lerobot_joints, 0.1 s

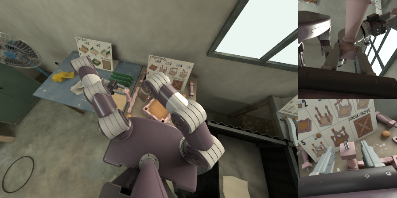R joints -53 54 23 87 85 -57 161, 482 62 976, 80 -33 -50, -37 -93 0, 60. L joints 48 77 -9 96 -143 -105 9, 320 286 1059, -12 -99 2, 99 -12 0, 35. Torso joints 819. Base. Camera 4 20 1674, 44 12 -89, 26 -97 0
{"right_j1.pos": -53.1, "right_j2.pos": 53.7, "right_j3.pos": 23.0, "right_j4.pos": 86.7, "right_j5.pos": 85.3, "right_j6.pos": -57.1, "right_j7.pos": 160.6, "right_grip.pos": 64, "left_j1.pos": 48.0, "left_j2.pos": 76.7, "left_j3.pos": -9.0, "left_j4.pos": 95.7, "left_j5.pos": -143.5, "left_j6.pos": -104.5, "left_j7.pos": 9.5, "left_grip.pos": 38, "t1.pos": 818.8, "forward.pos": 0.0, "left.pos": 0.0, "turn_left.pos": 0.0}

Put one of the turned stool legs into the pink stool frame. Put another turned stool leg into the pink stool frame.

{"right_j1.pos": -53.4, "right_j2.pos": 44.8, "right_j3.pos": 23.9, "right_j4.pos": 94.4, "right_j5.pos": 82.3, "right_j6.pos": -55.9, "right_j7.pos": 156.7, "right_grip.pos": 57, "left_j1.pos": 48.0, "left_j2.pos": 76.7, "left_j3.pos": -9.0, "left_j4.pos": 95.8, "left_j5.pos": -143.5, "left_j6.pos": -104.5, "left_j7.pos": 9.4, "left_grip.pos": 0, "t1.pos": 818.8, "forward.pos": -0.2, "left.pos": -0.1, "turn_left.pos": 0.0}
